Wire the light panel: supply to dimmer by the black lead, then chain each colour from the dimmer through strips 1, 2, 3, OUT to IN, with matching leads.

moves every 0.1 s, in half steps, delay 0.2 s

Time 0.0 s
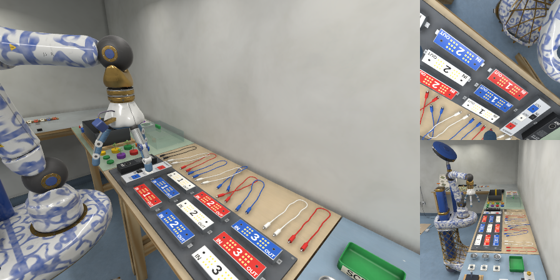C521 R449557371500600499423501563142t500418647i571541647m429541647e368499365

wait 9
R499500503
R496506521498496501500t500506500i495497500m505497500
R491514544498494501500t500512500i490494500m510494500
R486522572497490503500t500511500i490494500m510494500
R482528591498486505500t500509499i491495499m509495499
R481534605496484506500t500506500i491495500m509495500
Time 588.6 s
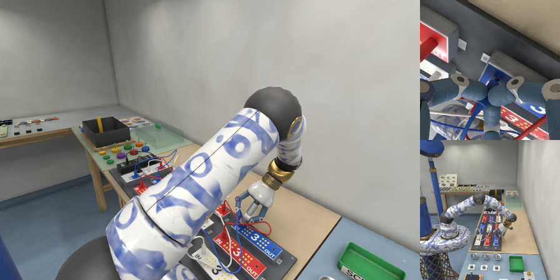C521 R530618380447583482554517417006t500488633i506503627m489509633e528518337

R500508500
hold
hold
R500506500
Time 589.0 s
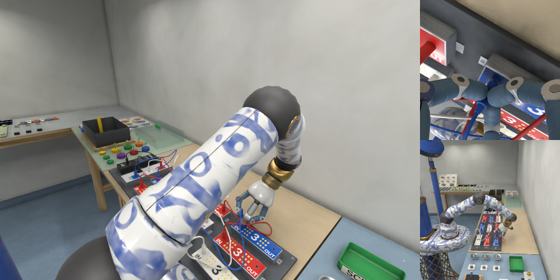C521 R531619380448583482554516417005t500488633i505503627m489509633e528518337

hold
hold
R500504500t500506496i500500501m508493494
R502500499502502495500t500501498i505502503m503496496
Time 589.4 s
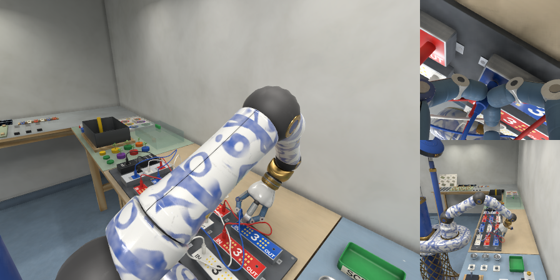C521 R530619380448584482554516417005t500488632i505503627m489509633e528518337

R499490498515508480500t500495500i510505505m496500499
R496478495528514461500t500492500i511506505m494501500
R491472495524510447500t500492500m494501500
R489478496511504442500t500496501
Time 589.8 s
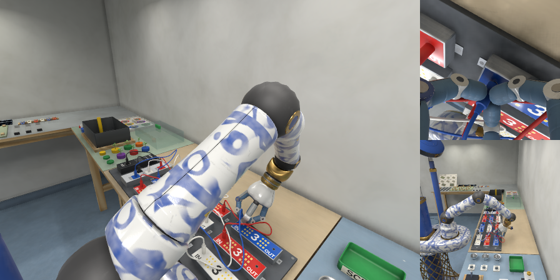C521 R531618380456589490553517417013t500485632i511506630m487509632e523508332

R491488500502500446500t500499500m498500500
R493492499501500453500
R495494498500500471500t500501500
R497498499501500488500
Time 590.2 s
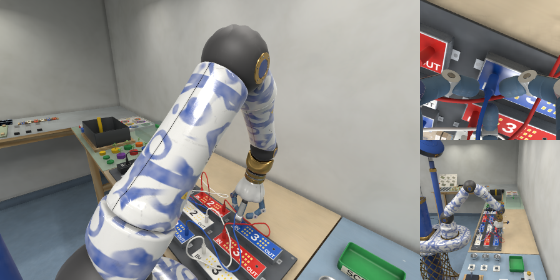C521 R530614380492600499554504416024t500480633i517509632m483510632e505494330

Rm501500500
hold
hold
R498498501t500503500i498499500m502499500
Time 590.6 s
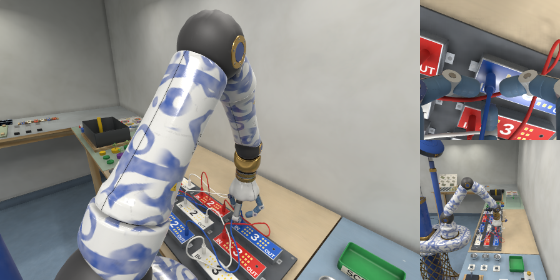C521 R530614380501600500555500416023t500481633i517509632m483509632e502493330

R498498501498498501500t500505500i496498500m504498500
Rt500505500i496498500
Rt500504500i496498500m504498500
R503504501t500504500i496498500m504498500e510504498
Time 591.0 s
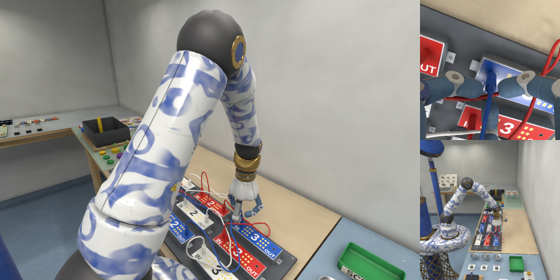C521 R529614380500600499555499417015t500485633i514508633m486508632e502493331

R503510501t500504500i496498500m504498500
R502516499t500505500i496498500m504497500
R500518500t500502500i496497500m504497500
R499522498t500502498i497498498m502498499
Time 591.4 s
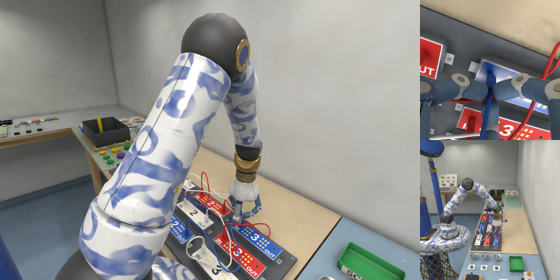C521 R530615380500600499555499417007t500489633i510506633m490506632e504494331

R500524500t500504497i494497496m505497497
R500526500
R500526500
R500526500
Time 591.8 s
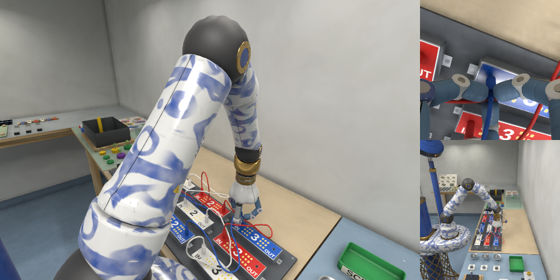C521 R530616380501600500555500417007t500489631i510507631m490506631e504494332

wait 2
R500522500t500503500i495496499m503497500
R500520500t500498501i500499500m499500501
R500516500t500492502i505502502m494503503
R500514500t500491502i507503502m493504503
R501506502t500492502i508503502m492505504
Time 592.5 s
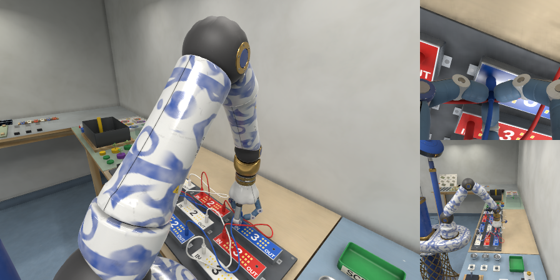C521 R530617380501600500555499417008t500488631i510507630m490506629e504495332

R500496500i504502501m496503501
R500492500t500499500m498501500
R500490500t500502500i499499500m501499500
R504478500
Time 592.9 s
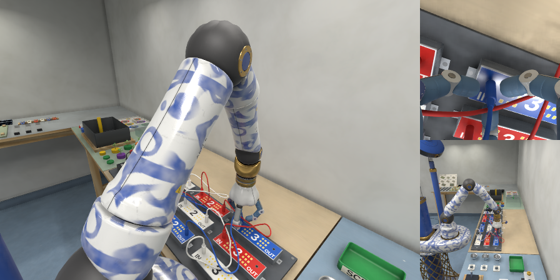C521 R530618380500600499555499417025t500479633i518510633m482510633e505495332

R512464501
R521452502i499500500
R529446502
R532440503
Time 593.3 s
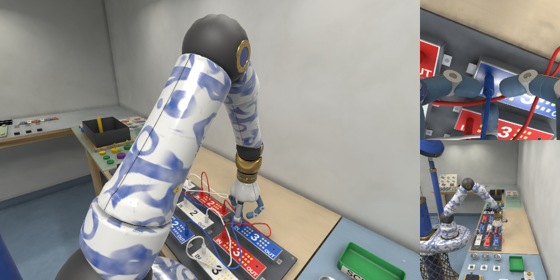C521 R532613380500600499555499417022t500481633i517509633m483509633e503493329

R530436504
R521444502
R509458500
R503478501
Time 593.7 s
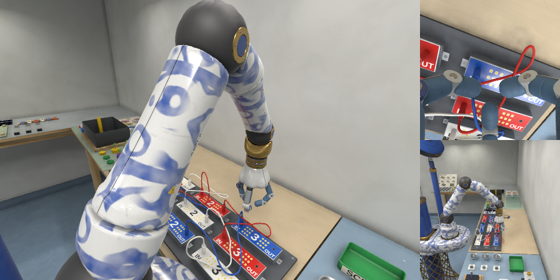C521 R538600381500600500555499417022t500481633i516510633m483509633e502490325

hold
R502500499501500502500
hold
hold
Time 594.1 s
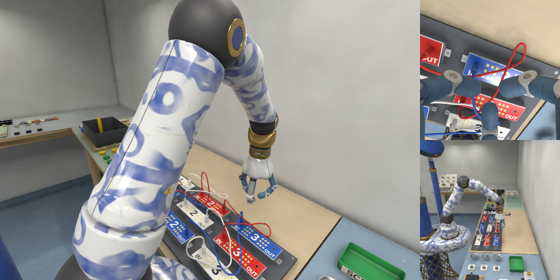C521 R538596381500600499555499417022t500481633i516510633m483509633e501489324

R498482501t500497500i502501500m498501500
R498458501t500491500i507504500m493504500
R500432500t500486501i512507501m488507501
R500418500t500486505i514508507m486508507
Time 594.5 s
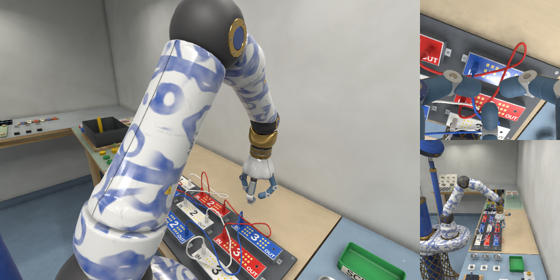C521 R538593381500600500555500417024t500480633i517510633m483510633e500488323

R500416500m490506506
R500420500
R500438500i502501501
R500458500
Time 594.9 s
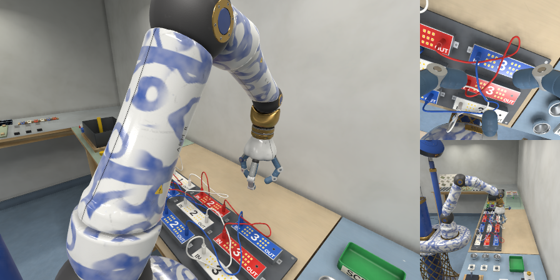C521 R538577381500600500555500417056t500464638i531518639m469518639e495485318

R500478500
Rt500499500
Rt500498501
hold
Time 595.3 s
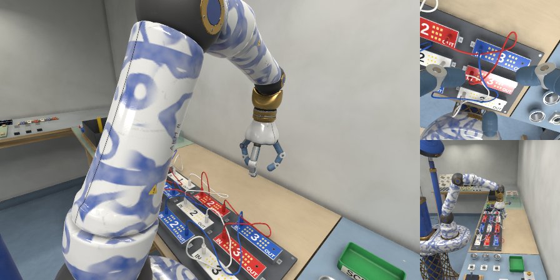C521 R538569381500600500555500416058t500464638i532519639m468518639e494484317

hold
hold
hold
hold
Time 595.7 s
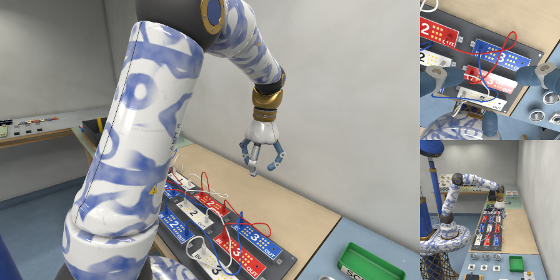C521 R538569381500600500555500416059t500462639i532519639m468518639e494484317

hold
hold
hold
hold
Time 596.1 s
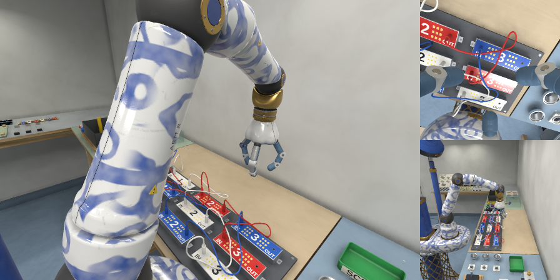C521 R538569381500600500555500416059t500462639i532519639m468518639e494484317

done
